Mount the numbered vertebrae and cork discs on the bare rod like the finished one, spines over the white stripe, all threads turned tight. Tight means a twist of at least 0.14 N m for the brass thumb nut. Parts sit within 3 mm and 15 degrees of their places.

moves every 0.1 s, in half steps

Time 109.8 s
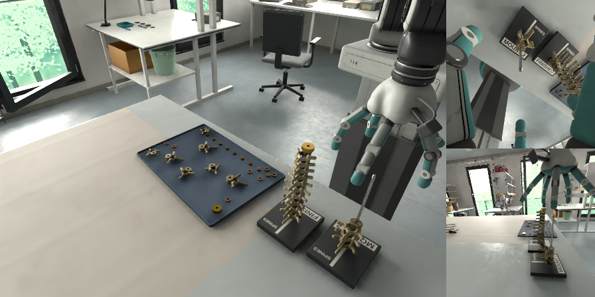C536 R573582358500600500455500589150t500417647i611464630m549567647r452567647l391465633e612467437

Rl496499496
Rl496499496
B500496500
B502487500
B504475500
R496496508 B505463500
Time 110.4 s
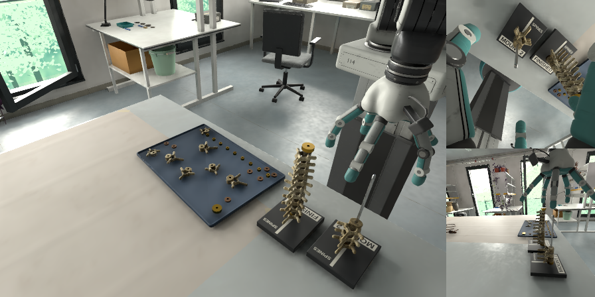C536 R571582360500600501455499589152t500416646i613463629m549568647r451568647l391465633e608466441

B506452500
B508444500
B509439500
B509438500
B508439500
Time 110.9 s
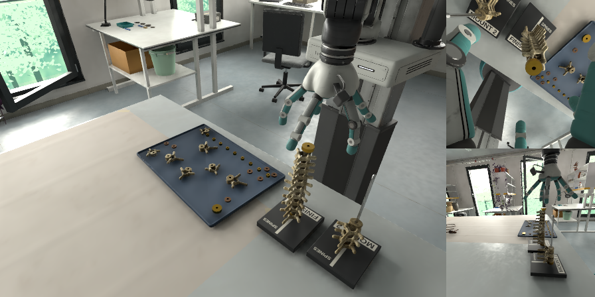C536 R549582385500600500455500589152t500416646i613463629m549568647r451568647l391465633e588467464

B508442500
B507447500
B506456500
B505467499
B503478499
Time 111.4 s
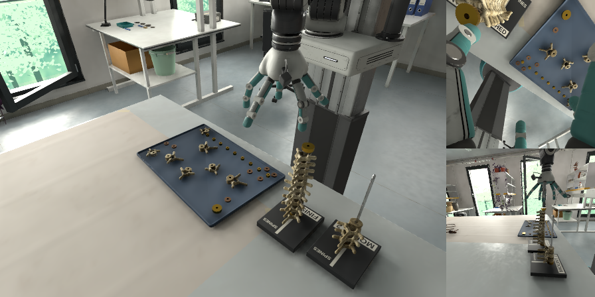C536 R531582406500600500455500589152t500416646i613463629m549568647r451568647l391465633e570467483

hold
hold
hold
hold
hold
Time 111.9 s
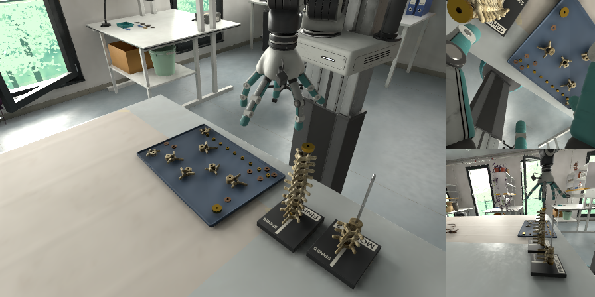C536 R531582406500600501455499590152t500416646i613463629m549568647r451568647l391465633e569467485

hold
hold
hold
hold
R494502508500496500500t500504500m498498500r501498500
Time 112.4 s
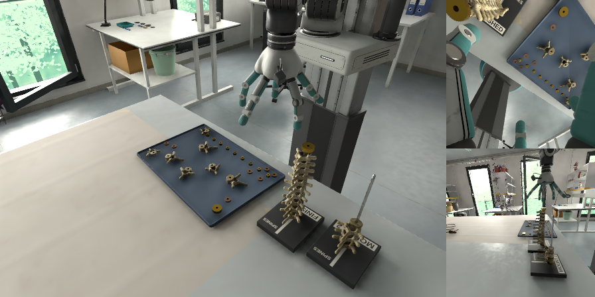C536 R530582407500600500455500590152t500416646i613463629m549568647r451568647l391465633e569467485

R484506516500490500500t500507500m496495500r503495500
R480508522500486500500t500510500m495492500r505492500
R478510524500484500500t500510500m494491500r506491500
R474512525500482500500t500508500m494491500r506491500
R469514529500480500500t500506500m493491500r507491500
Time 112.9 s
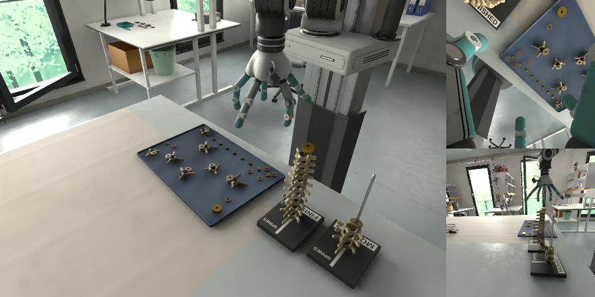C536 R525585411500600501444499583128t500428646i613463629m542558647r458558647l391465633e567467486

R465516532500476500500t500505500m493491500r507491500
R463518534498474501500t500505500m493491500r507491500
R463518534498474501500t500507500m493491500r507491500
R462518535500474500500t500508500m493490500r507491500
R462518535500474500500t500508500m493490500r507491500
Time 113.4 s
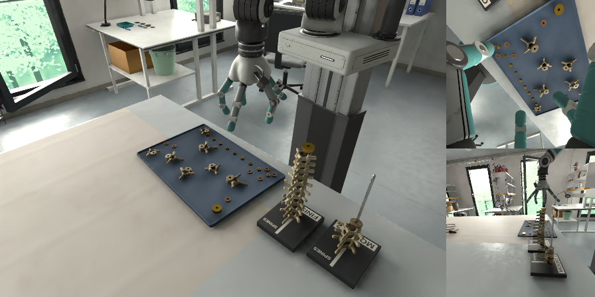C536 R514590420500600500426500567100t500437646i613463629m533545647r467545647l391465633e562468488

R462518535500476500500t500508500m493490499r507490499
R462518535500476500500t500508500m493490495r507490495
R463520534500474500500t500509500m493490491r507490491
R463522534500474500500t500510500m494491489r506491489
R462522535500474500500t500511497m494492490r506492490
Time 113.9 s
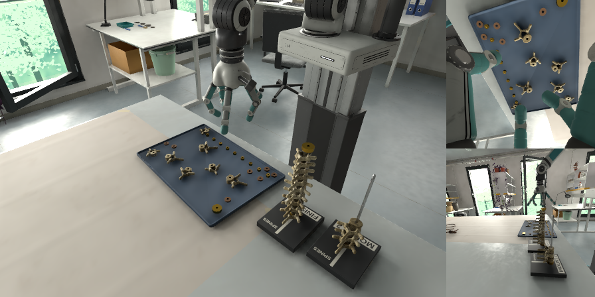C536 R505596427500600500413500550070t500449647i613463629m523531641r477532641l391465633e556470488

R462522535498474501500t500512494m494492494r506492494
R462524535498474501500t500511491m494491497r506491497
R462524535501474502500t500510489m494492499r506491499
R460524534501474502500t500510491m497495499r503495499
R463528534500474500500t500510495m497496500r503495500
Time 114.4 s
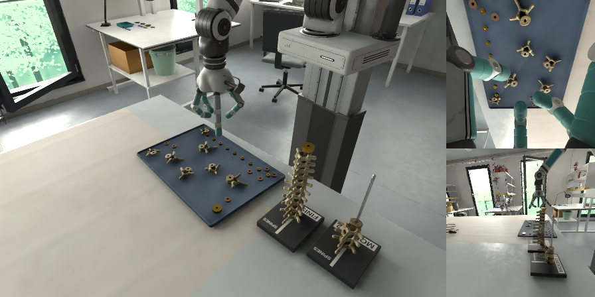C536 R493603437500600500403500524037t500468634i613463629m514519633r486519633l391465633e549473489

R463528537500474500500t500508499m498497500r502497500
R462530535500474500500t500506500
R460530534498474501500t500505500
R463532534500474500500
R464534535500474500500t500503498i499500501m498498498r502498498l497499497
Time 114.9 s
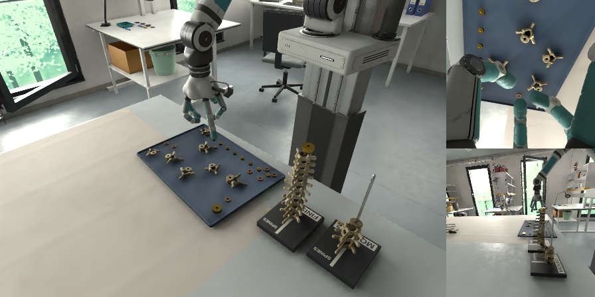C536 R483611445500600500400500502026t500477633i613463629m512516633r488516633l391465633e540478490

R462536535500474500500t500501500i500500501m499500500r501500500l496498496
R462536535498474501500t500501500m499500500r501499500
R462536535500474503500t500502499i498501502m499499499r501498499l498499498
R462536535501476502500t500501500i499500500m501500500r500501500l497499497
R463538534500474500500t500501500i502500498l497499497
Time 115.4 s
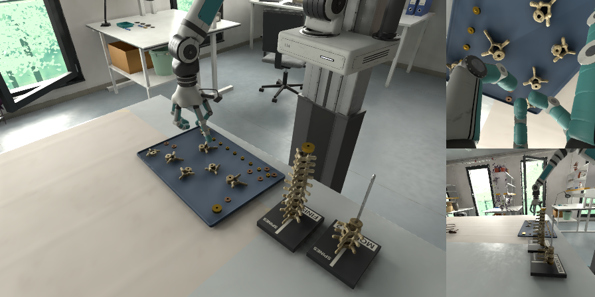C536 R472623454500600500403500475021t500480632i610464632m511515632r489514632l390464632e531486491

R462538532500474500500
R462538535500474500500i502499498
R463538534498474501500i502499498l497499497
R465538532498476501500i502499497
R466534531500478500500i504499496
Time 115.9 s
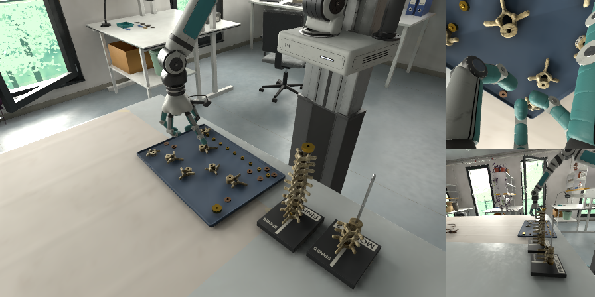C536 R461634463501600500412500452023t500480632i609464632m512515632r489516632l389464631e522495494

R469530529501480502500
R474526525500482503500i502499498
R478522521498484501500i502499498
R481520518500486500500
R485514513500490500500i504499496
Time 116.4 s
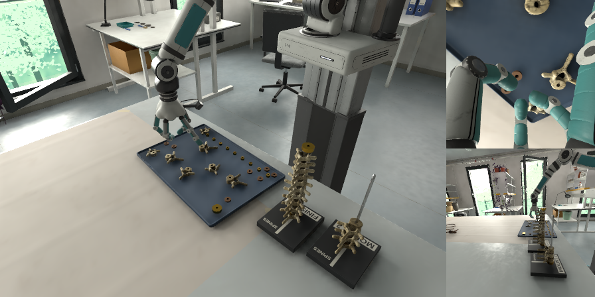C536 R454641469500600500422500438023t500480632i609464633m512515632r489516632l389464630e517502496

R491510511500492500500
R495504507
hold
hold
hold
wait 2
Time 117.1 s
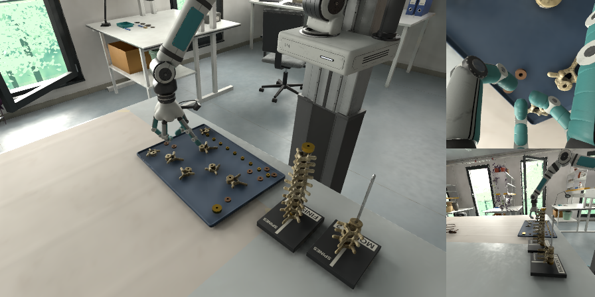C536 R452643470501600500424500435023t500480632i610464632m512515632r489516632l388464630e515504496

R502498499
hold
hold
hold
R503518503
R503536503
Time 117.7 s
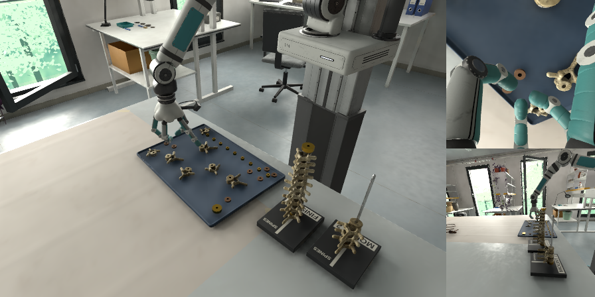C536 R452644470500600500424500435023t500480632i610464632m512515632r489516632l388464630e515505496

R501538502
R498530501
R501526502500500503500
R503524503
R501516502
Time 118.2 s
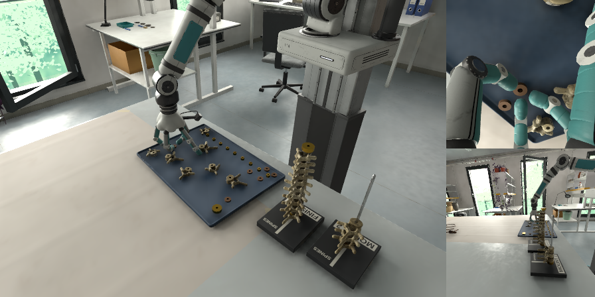C536 R452653470500600500424500435023t500480632i610464632m512515632r489516632l388464630e513512495

R501512502
R501506502i505498495
Rt500500501i505498495m500501501r499500501
Rt500502501i503499497m498498501r501498501l499500499
Rt500504501m497497501r502497501
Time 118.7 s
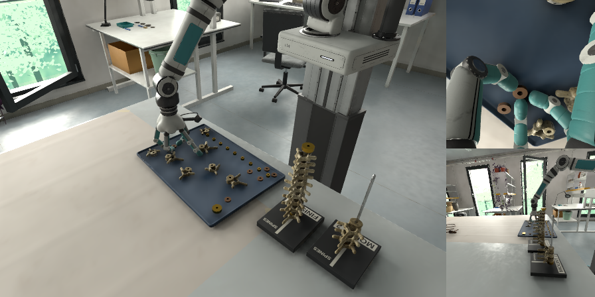C536 R452654470499600500424499435022t500481632i612463630m512515632r489516632l388464630e512513495

Rr502497501
Rt500504501i501500499m497497501r502497501
Rt500499501m500501501
Rt500501499i501500499m499499499r500499499
Rt500502498i499500501m499498498r501498498l501500500
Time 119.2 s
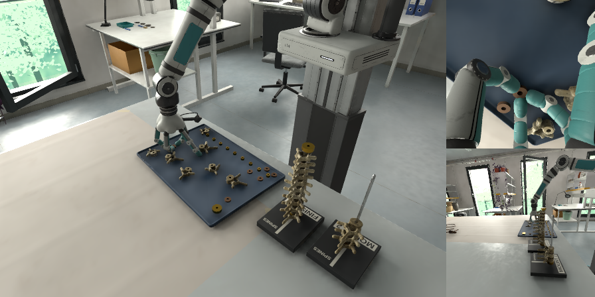C536 R452654470499600500424499435015t500484632i611464631m509512632r491512632l390464632e512513495

Ri497501502l503501502
Ri496501503l503501503
Ri495502504l502501501
R504502505i494502505
R504494505
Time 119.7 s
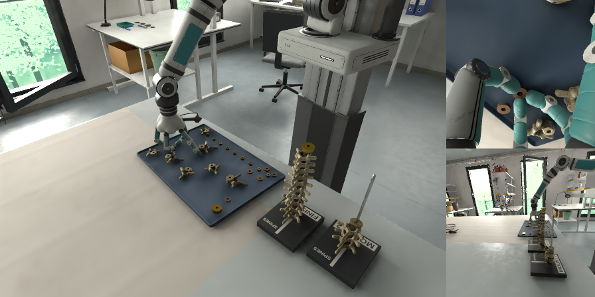C536 R452654470500600500424499435014t500485631i609465632m509512631r491512631l396466637e512513495

R503484503
R501476502i494502505l497499498
R501470502t500502499i495501504m498498499r502498499l497499498
R501468502t500503499i495501503l498499499
R503476503t500503498i497501502r502498498l501500500
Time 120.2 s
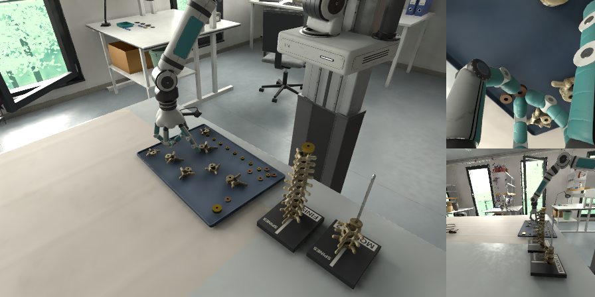C536 R452649470499600500424500435013t500485631i603467638m509511632r491512632l397467638e514508496

R501488502t500504498m498497498l503501502
Ri496502503r503497498l504501502
Ri495502503l506502504
hold
R506488498l506502503
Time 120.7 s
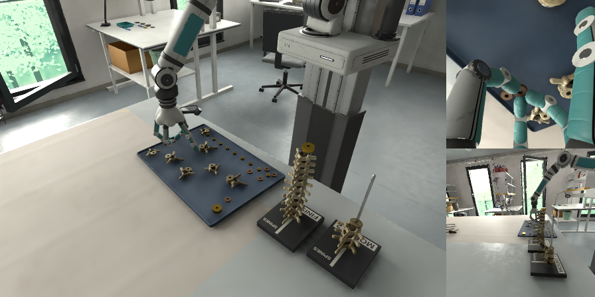C536 R452647470500600500424500435013t500486632i596469642m509511632r491512632l403469641e514507496

R514470491i498501501l504501502
R521452482i497501501
R531438474l504501502
R544436463i497501501
R558440448500498497500i497501501
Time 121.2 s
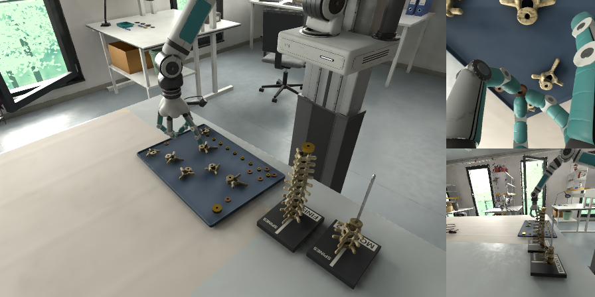C536 R458636465499600500424499435013t500486632i592470644m509511632r491512632l408470644e521496494

R568446438
R572450434500498500500
R575452434500496500500
R574454435
R572454434499498498500
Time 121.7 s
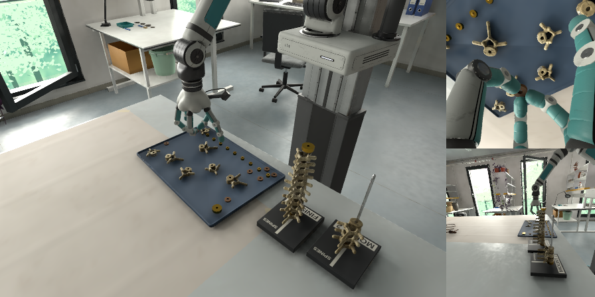C536 R477622447499600500425500433013t500486632i589471645m509511632r491512632l410471645e535484487

R572454434499498498500
R574454435500496500500
R575454434
R575452434499498498500
R572452434499498498500
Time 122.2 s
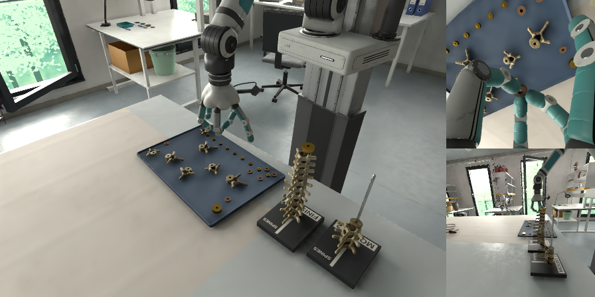C536 R499609426499600500427500432013t500486632i589471645m509511632r491512632l410471645e549477482

R571454435499496498500
R572454434
R574454435499498498500
R574452435500498500500
R572452434500496500500
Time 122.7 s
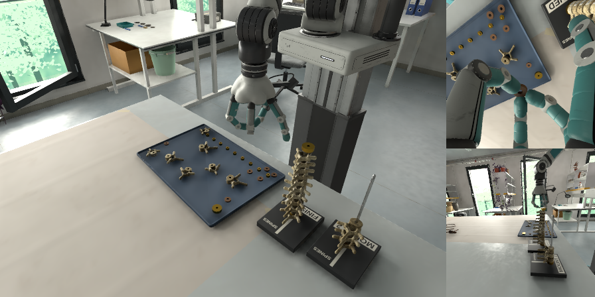C536 R518597408499600500429500430013t500486632i589471645m509511632r491512632l410471645e561473479

R575454434
R575458434499498498500
R575466431499496498500
R577478430
R580490427
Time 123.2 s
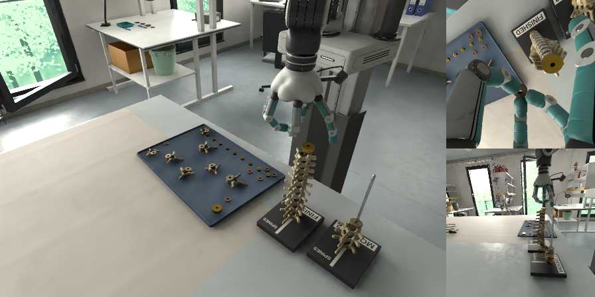C536 R539587388499600500431500428013t500486632i589471645m509511632r491512632l410471645e570475472

R581498429499498498500
R581502429499496498500
R578504431
R575504434500496500500
R569504439
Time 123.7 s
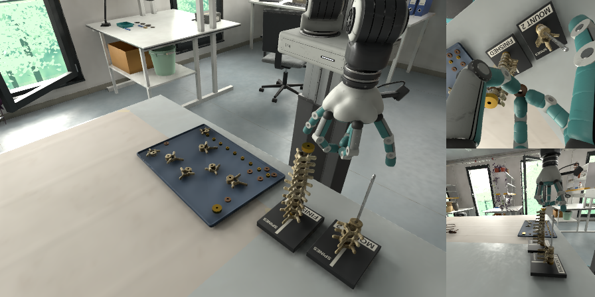C536 R561588368500600501433500426013t500486632i589471645m509511632r491512632l410471645e578485460

R558502448
R546502461497498500500
R534500472
R521498485
R510498494
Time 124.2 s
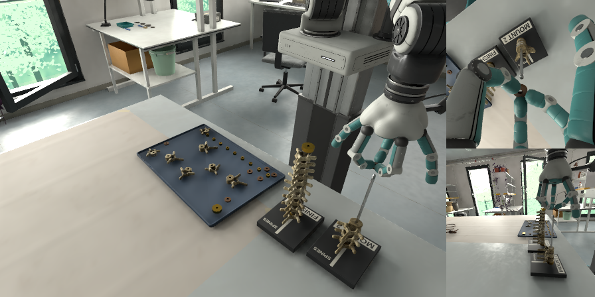C536 R572589358500600500434500425013t500486632i589471645m509511632r491512632l410471645e582492454

hold
hold
hold
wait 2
R500496506
R498496507
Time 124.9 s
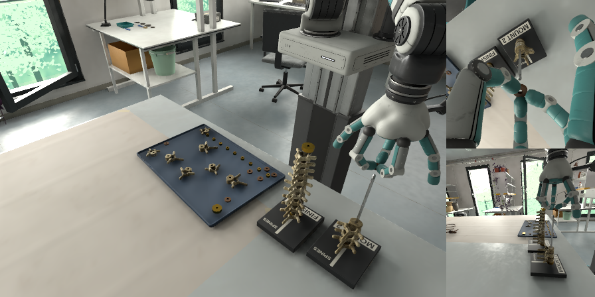C536 R572589357500600500434500425013t500486632i589471645m509511632r491512632l410471645e582492454

hold
R501498504
hold
R503500503m497497498r504497497
R504508505
R507516505500498500500
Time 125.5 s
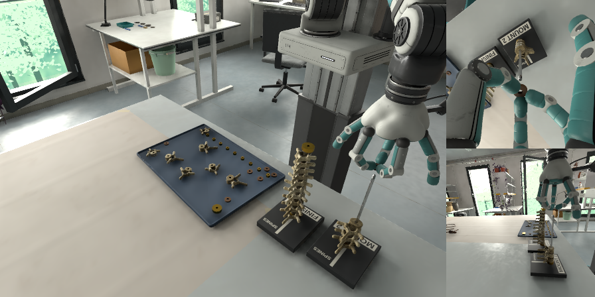C536 R572590357500600500434500425013t500486632i589471645m509511632r492512632l410471645e582492454

R505518506500488500500
R501516504500476500500
R500508503500458500500
R501502504500440500500
R501502504500432500500
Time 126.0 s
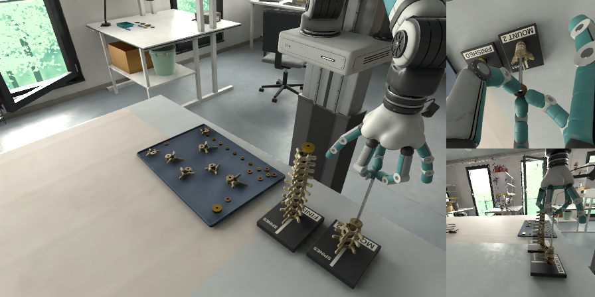C536 R573594358500600500454500411013t500486632i589471645m508511632r492512632l410471645e582494453

R501502504500432500500
R501504504500436500500
R501504504499444498500
R501502504500466500500
Rr502496497
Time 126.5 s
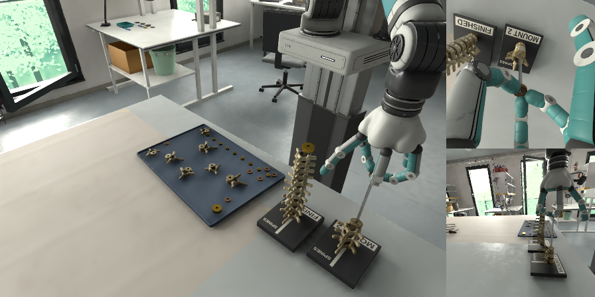C536 R573595358500600500511500401013t500486632i589471645m508511632r492512632l410471645e582494453

hold
hold
R501504504
R501510504498500504500
R501516504496500514500
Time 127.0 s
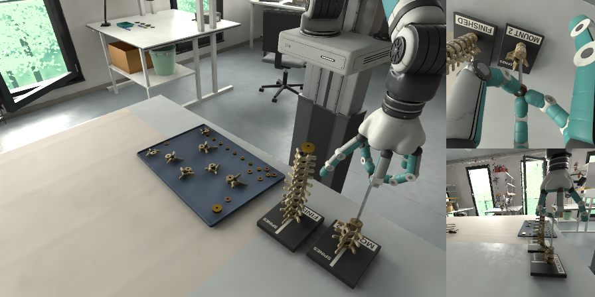C536 R573597358499600500512500401013t500486632i589471645m508511632r492512632l410471645e583494452

R502522506495500525500
R504532505495500531500
R504540505494500534500
R504548505493500535500
R502552506493500535500
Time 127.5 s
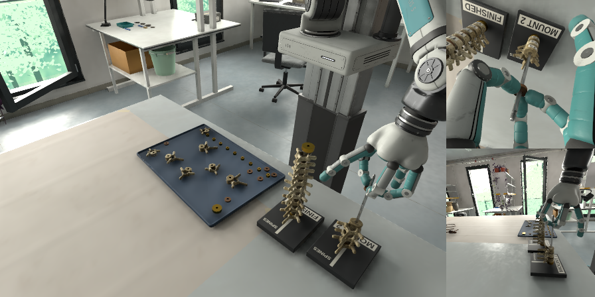C536 R573606358472596495512498401013t500486632i589471645m508512632r492512632l410471645e590496451

R502552506493500532500
R504552505493500529500
R504548505495500525500
R503540503497500518500
R501536504496500511500
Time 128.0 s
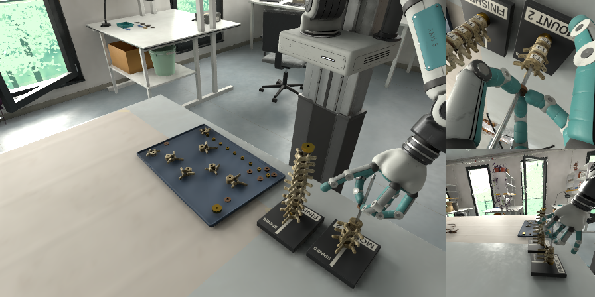C536 R573619358449586491513497401013t500486632i589471645m508512632r491512633l410471645e597505446

R501536504497500505500
R501528504m499496497
R501518504
hold
hold
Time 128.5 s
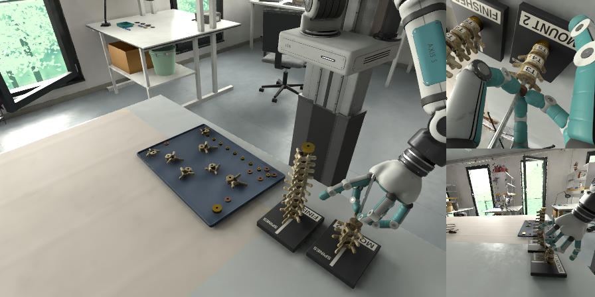C536 R573626358447584490513496401013t500486632i589471645m508512632r491512633l410471645e598509445

R500498503
hold
Rt500503498m499497498r502497497
Rt500501499m500499499r501499499
Rt500499500m500501500r500501500
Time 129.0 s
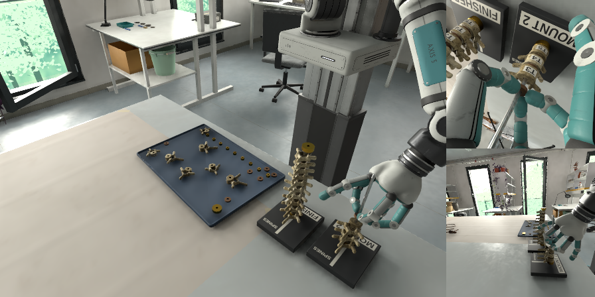C536 R573626358447584490513496401013t500486632i589471645m508511632r491512632l410471645e598509445

Rr499501500
Rt500499500m501501500
Rt500496500i509497496m503503500r497503500l491497495
Rt500495500i513496493m503504500r497503500l487496492
Ri516494490r498503500l482494488
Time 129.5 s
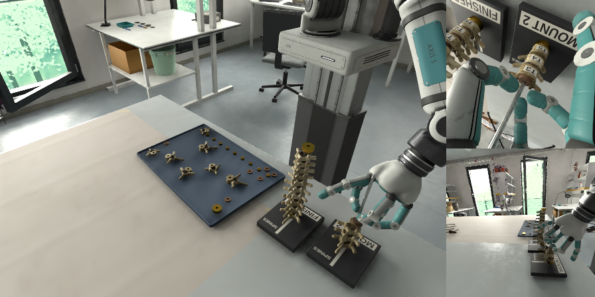C536 R573626358447584490513496401017t500483632i593470643m510513632r490514632l407470643e598509445

Ri512496491m502502501
Ri511496491m501501501l489497492
R501496504i508497493l494498495
R501486504l496499496
R500474503
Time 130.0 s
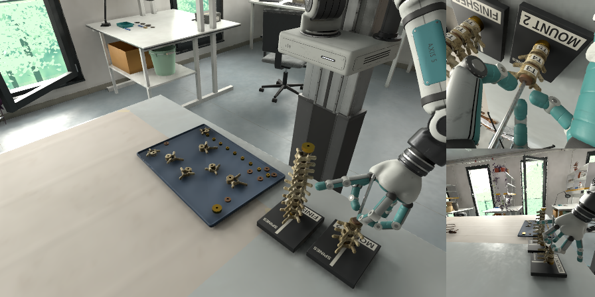C536 R573625358447584490513496401024t500480632i611464630m512516633r488516632l389464631e598509445

R500458503502500493500
R500450503504500486500
R498460504505500478500
R497476503505500472500
R497482503506500466500
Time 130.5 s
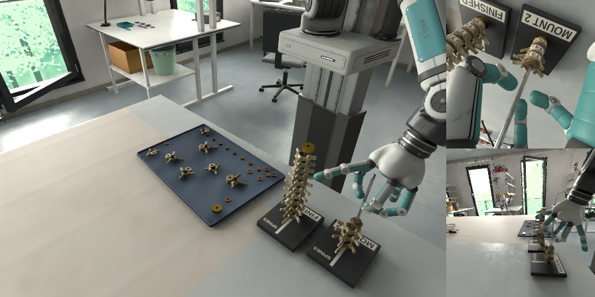C536 R573616358461592493512497401024t500480632i612463629m512516633r488516632l388464629e593501448

R497484503506500466500
R497484503506500466500
R498484501506500466500i501500500
R498484501506500466500
R497486503505500469500
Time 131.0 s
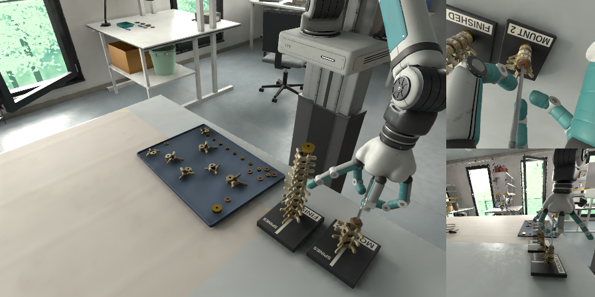C536 R573612358491600498512499401024t500480632i613463629m512516633r488516632l388464629e584500449

R498490504505500481500
hold
hold
hold
R500498503t500500501r500500501
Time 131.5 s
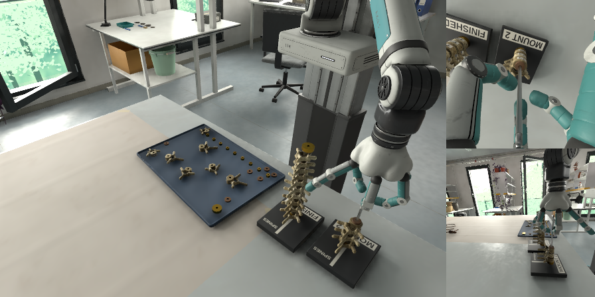C536 R573611358500600500512500401024t500480632i613463629m512516633r488516632l388464629e582501449

Rt500492507m505507507r495507507
Rt500473515m518524516r482524516
Rt500448516m532544516r468544516
Rt500443508m533546508r467546508
Rt500459501m524533500r476533500
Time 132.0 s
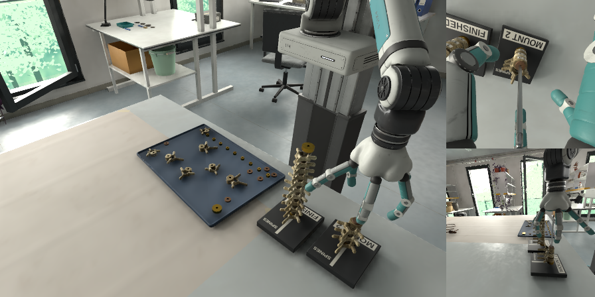C536 R573611358500600500512500401095t500444649i613463629m533545650r467545650l388464629e582501449

Rt500476497m515520496r485520496
Rt500490498m507510497r493510497
hold
hold
hold
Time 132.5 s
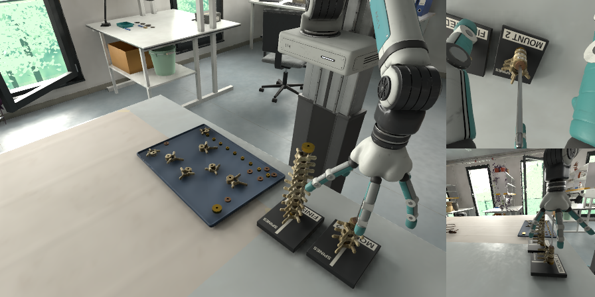C536 R573611358500600500512500401158t500411647i613463629m553572647r447573647l388464629e582501449

R501480504t500508500m498497500r502497500
R501458504t500511500m496494500r504494500
R500440503t500511500m494492500r506492500
R500432503t500509499m494491500r506492500
R500418503m494491500r506491500
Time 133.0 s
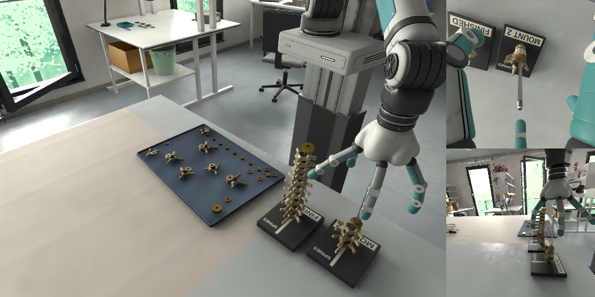C536 R573600358500600500512500401142t500423647i613463629m547564647r453565647l388464629e582496451

R498412507t500505500m494491500r506491500
R480426522500492500500t500505500m493491500r506491500
R458448540500482500500t500506500m493491500r507491500
R441472557500474500500t500506500m493491500r507491500
R432490565500470500500t500507500m493491500r507491500
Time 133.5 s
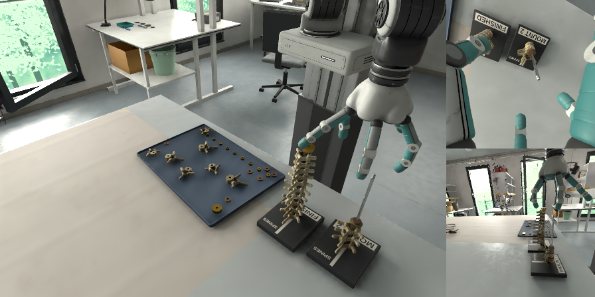C536 R565584365500600500523500403114t500432647i613463629m537551647r463552647l388464629e579484460

R429498568500468500500t500507500m493491500r507491500
R429500568500468500500t500508500m493491500r507491500
R429500568500468500500t500508500m493490500r507490500
R429498568501468502500t500508500m493490500r507490500
R429498568501468502500t500509500m493490500r507490500
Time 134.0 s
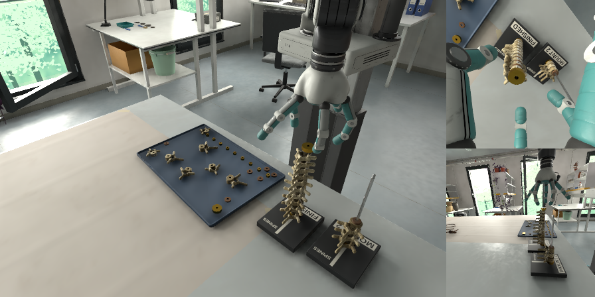C536 R545584383500600499552499414085t500443647i613463629m527538647r472538647l388464629e572476471

R429498568501468502500t500510500m497495500r503495500
R429502568500468500500t500511500m497496500r503495500
R430510566500468500500t500511500m498497500r502497500
R440534559501472502500t500511500
R450558550501478502500t500506498i498501501m495494498r504494498l501500501
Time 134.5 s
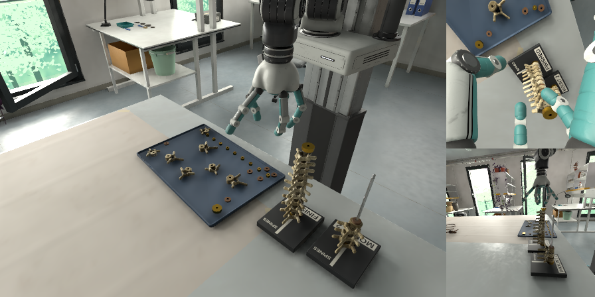C536 R526588400500600500574499433062t500459647i613463629m522531647r477531647l388464629e565472478

R458576540500482500500t500501500i500500499m499499500r501499500l499500500
R463580537500484500500t500502500i501500499
R466582537501484502500
R467582536500484503500t500502500i501500500
R466582534498486501500m501501500
